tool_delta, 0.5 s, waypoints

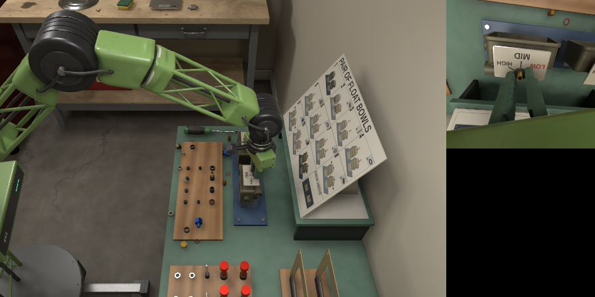R 105 853 656, 0 100 0, -36 0 93, 16. Base. Camera 1866, 1 75 67, 100 -1 0

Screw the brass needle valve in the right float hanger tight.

R500500500500500409500 B500500500
